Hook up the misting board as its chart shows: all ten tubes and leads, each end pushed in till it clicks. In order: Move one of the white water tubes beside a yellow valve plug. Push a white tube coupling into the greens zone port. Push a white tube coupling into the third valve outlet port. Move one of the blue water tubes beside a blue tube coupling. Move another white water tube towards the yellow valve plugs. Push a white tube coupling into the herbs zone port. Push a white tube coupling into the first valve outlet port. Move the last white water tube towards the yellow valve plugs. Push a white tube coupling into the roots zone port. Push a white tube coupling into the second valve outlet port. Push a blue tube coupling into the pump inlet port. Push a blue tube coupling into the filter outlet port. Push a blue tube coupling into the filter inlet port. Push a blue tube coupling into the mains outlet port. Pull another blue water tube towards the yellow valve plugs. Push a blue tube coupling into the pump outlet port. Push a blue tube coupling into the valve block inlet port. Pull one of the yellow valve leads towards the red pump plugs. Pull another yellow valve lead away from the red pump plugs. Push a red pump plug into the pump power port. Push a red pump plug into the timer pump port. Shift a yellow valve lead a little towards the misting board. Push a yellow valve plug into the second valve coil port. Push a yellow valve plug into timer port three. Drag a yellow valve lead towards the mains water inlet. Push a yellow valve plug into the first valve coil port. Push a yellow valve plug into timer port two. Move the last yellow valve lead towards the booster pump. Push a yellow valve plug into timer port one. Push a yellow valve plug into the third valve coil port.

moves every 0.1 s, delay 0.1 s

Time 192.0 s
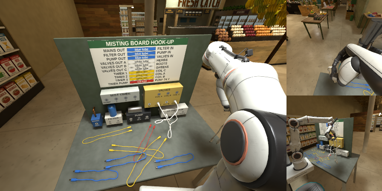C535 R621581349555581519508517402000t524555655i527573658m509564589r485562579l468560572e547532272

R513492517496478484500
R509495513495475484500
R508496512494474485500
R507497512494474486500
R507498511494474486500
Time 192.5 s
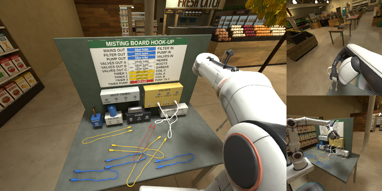C535 R629578358564567537551499414000t524555656i527573658m509564589r485562579l468560572e544531262

R507499512494473487500
R507499513495473488500
R507500513495473488500
R506501514494473488500
R505502515494473489500
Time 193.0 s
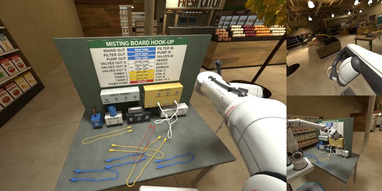C535 R633577368554559560583475450000t524555656i527573658m509564589r485562579l468560572e539532247

R504503516494473491500
R504504517493473492500
R504504518492473493500
R503505519490472494500
R502506519490473496500
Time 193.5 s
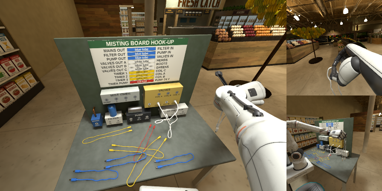C535 R634579379529563572591458500000t525555656i527573658m509564589r485562579l468560572e534533244

R502506519489473497500
R501506520489473498500
R500505520488474499500
R499506520487475499500
R498507520487474499500
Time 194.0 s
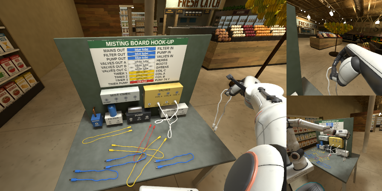C535 R634584389499579562576461552000t525555656i527573658m509564589r485562579l468560572e542531258

R498508521487474500500
R497508522486474499500
R496510522486474498500
R494512523486475498500
R493514524486477498500
